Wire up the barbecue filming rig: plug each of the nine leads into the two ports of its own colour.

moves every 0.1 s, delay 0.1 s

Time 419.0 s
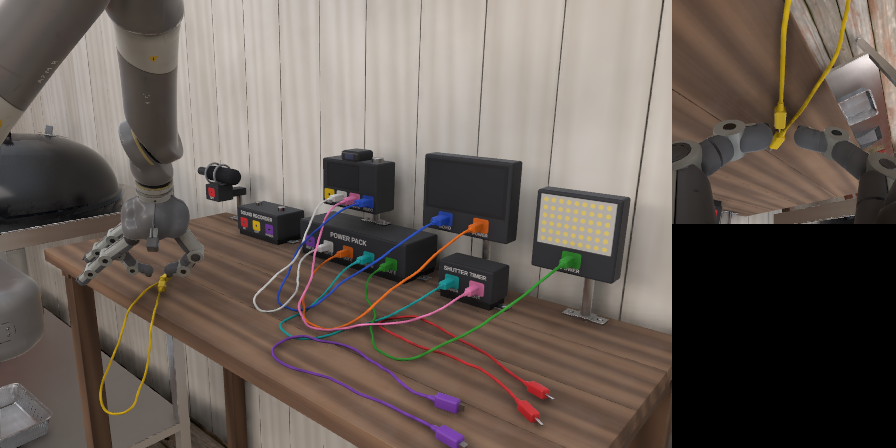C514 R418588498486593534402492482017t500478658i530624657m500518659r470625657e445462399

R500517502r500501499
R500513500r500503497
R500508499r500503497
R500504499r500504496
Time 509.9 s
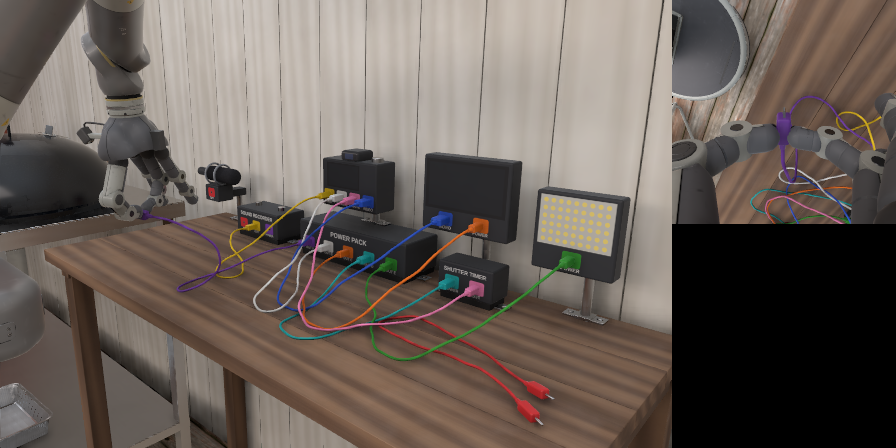C514 R414557493504599511540489591006t500484656i530596676m500513659r470608670e442460392

R482510530503517494500e477481546
R483510528502516494500e474483544
R486510526501513495500e470485540
R490509523501511495500e474489535
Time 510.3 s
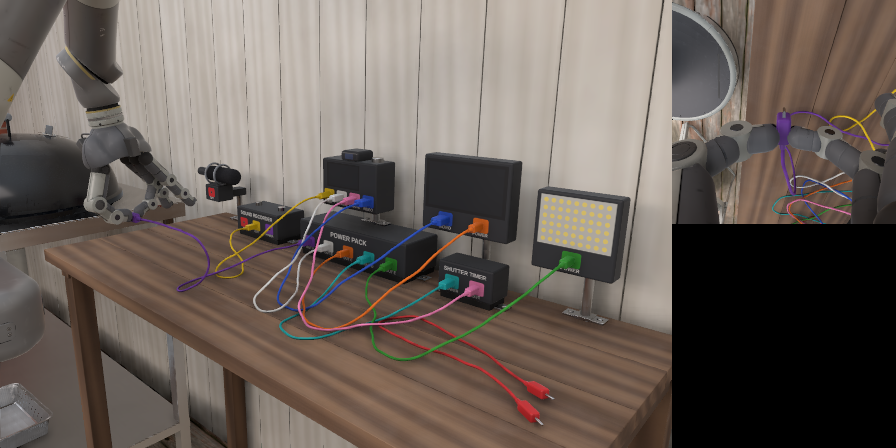C514 R407562504514599510559484579006t500484656i530596676m500513659r470608670e431451415

R491508520501511495500
R491508520501511496500
R491509521500511495500
R492509521499511495500e495511539
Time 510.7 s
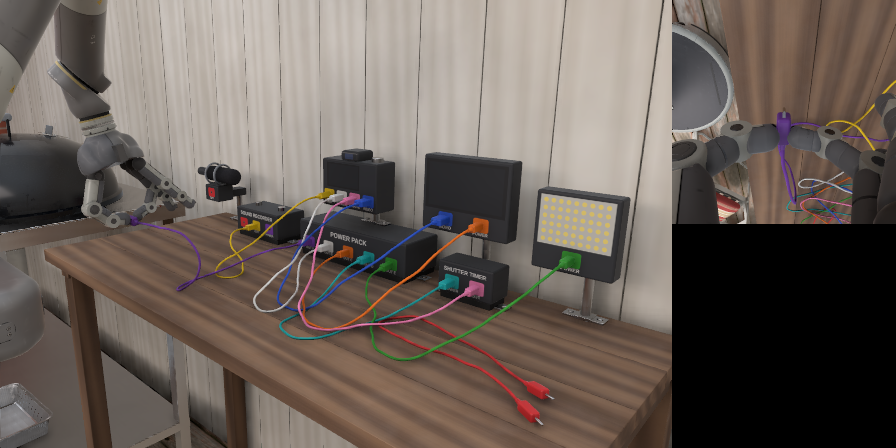C514 R403566515524597506572478566006t500484656i530596676m500513659r470608670e422448431

R493510522499511495500e503518540
R494511522499512495500e506523541
R494511523499512494500e504526541
R494513527498514494500e496527545
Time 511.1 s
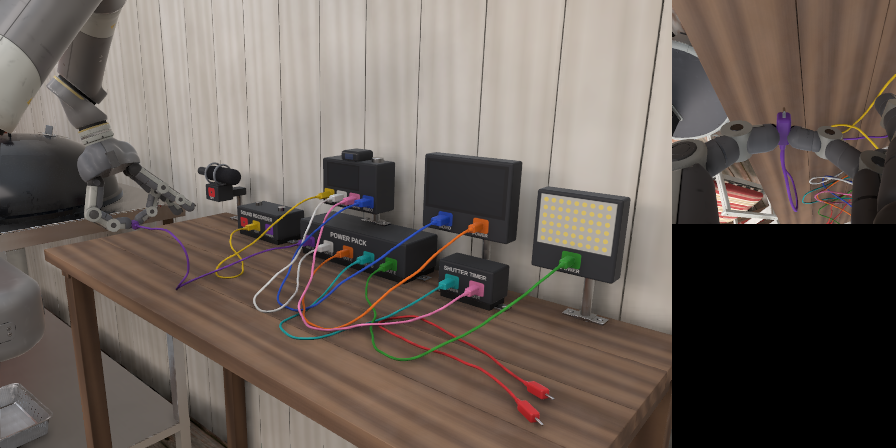C514 R400571524532595498581474552006t500484656i530596676m500513659r470608670e422456449

R495515532497517493500e486528549
R495517535496517493500
R496521541496513492500
R499524548496507491500
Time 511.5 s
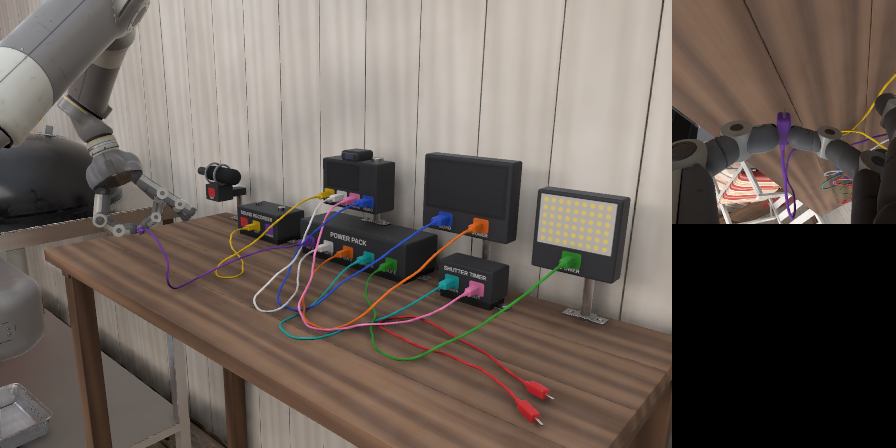C514 R398578539539591484589468532006t500484656i530596676m500513659r470608670e417469471

R500526552497502492500
R500526552498499494500
R501521542499499496500
R501514530e485530517
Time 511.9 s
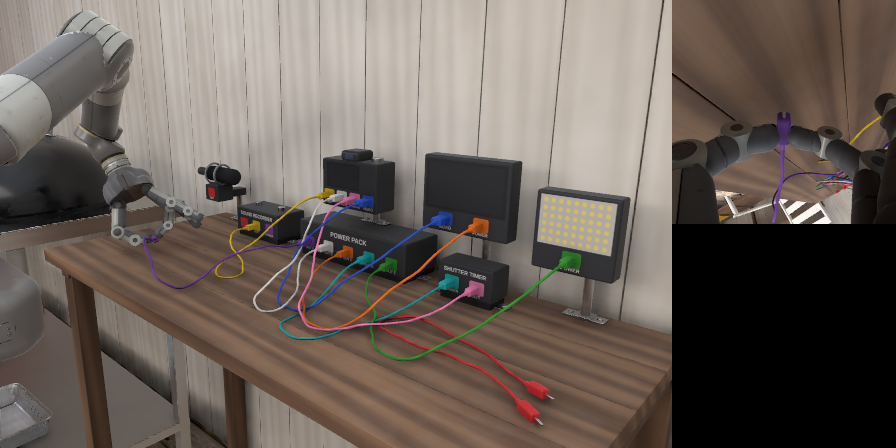C514 R398589561547585477587460531006t500484656i530596676m500513659r470608670e402488492

R502507516
Rt500512494i500499501m500478486
hold
R500499500
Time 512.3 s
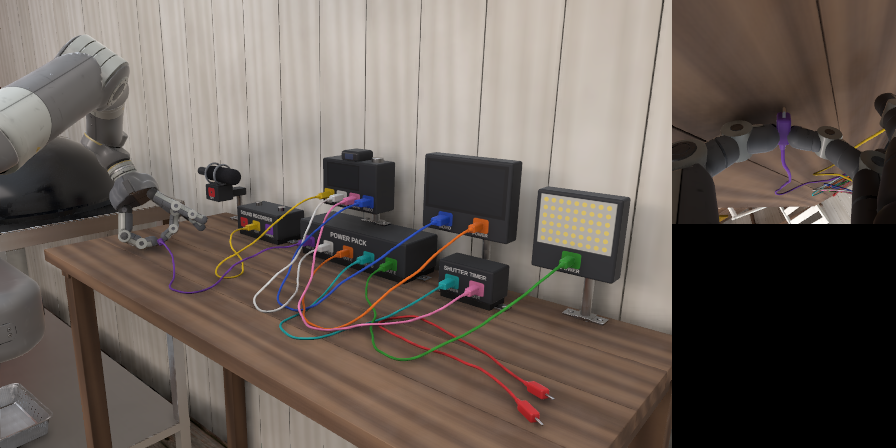C514 R399592567548585477586459531006t500484657i530595676m500513659r470608670e397497497

Rt500510495i500499500m500481488
R501500501503498501500t500504498m500492496
R500500500507496503500t500499500i500501500m500500501
R501500499508496503500t500498500m500502500
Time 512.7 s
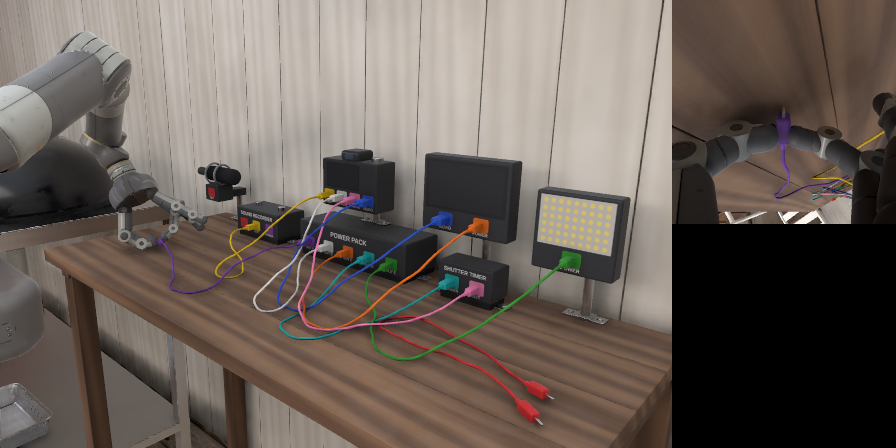C514 R399592567548586481586459531007t500483657i530594676m500514660r470608670e399496496

R500500499507497503500t500497500i500501500m500503500
R498500500504498502500t500496500m500503499
Rt500495500i500512493m500506500r500507495
R498499499i500520488r500511491
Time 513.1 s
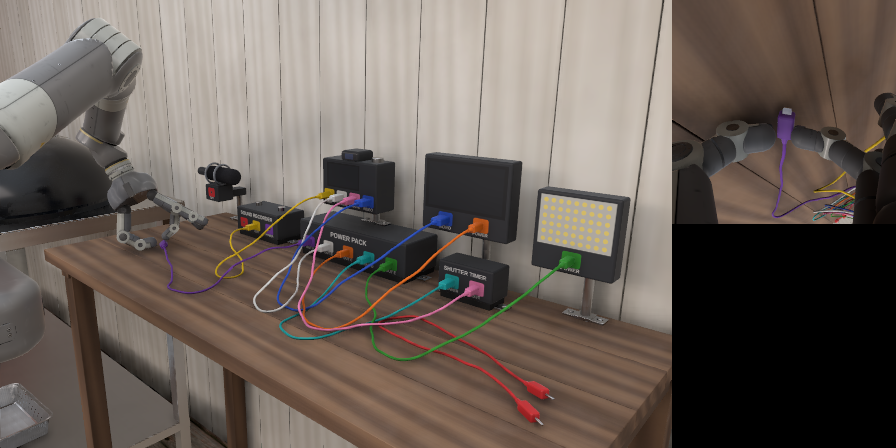C514 R398592567546589490586459531014t500479657i530596676m500517660r470608670e405491492

R497499499i500520487
R497498499t500499501i500516489r500509493
R498498498i500511491r500509493
Ri500507494
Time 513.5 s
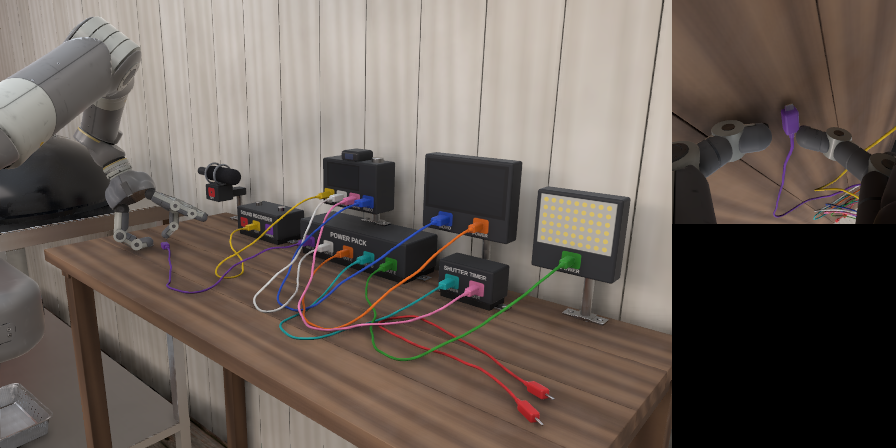C514 R397591567545589490586459531022t500476657i530619662m500521660r470616664e405491492

R500500500i500503497
Ri500505496r500504497
hold
R500499499
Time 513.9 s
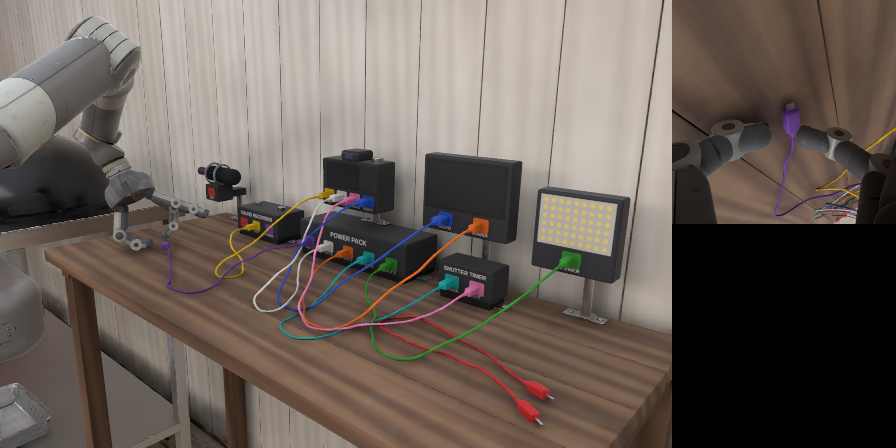C514 R397591567545589490586459531022t500476658i530622659m500521660r470624658e405490492

R500489499t500501500m500499500
R500477500500498500500
R501476500499487501500
R502483499498474502500e516480483
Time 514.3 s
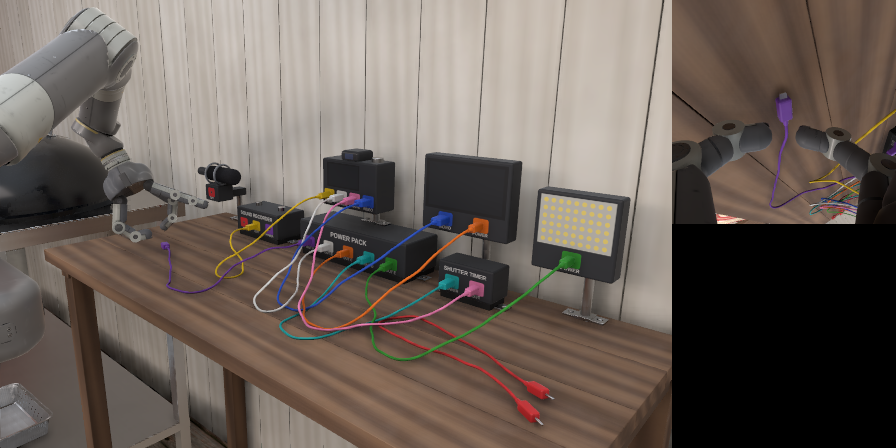C514 R397585567546589492585460535021t500477658i530625657m500521660r470624658e404487490

R502490499497468503500
R502495499497466502500
R501498499497466502500
R501498499496466502500e522490482
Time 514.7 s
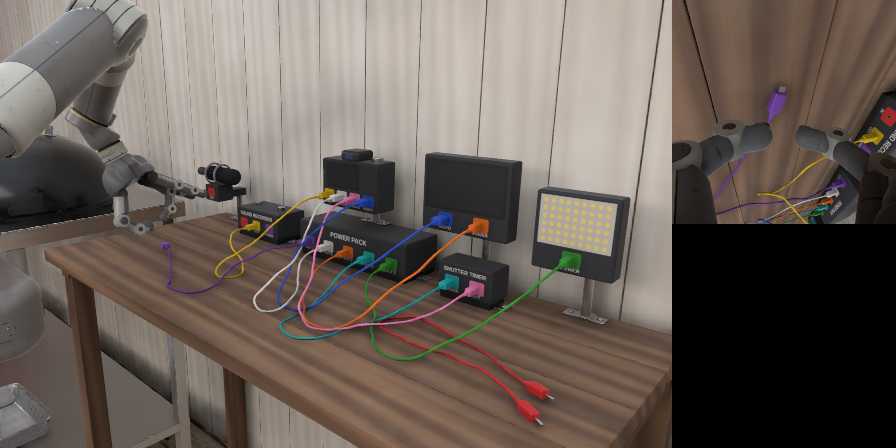C514 R398581567542590510558464573020t500477658i530625657m500521660r470624658e411479482

R503498500496466501500
R503498500497467500500
R501498499497467500500e521495483
R501499499496466500500
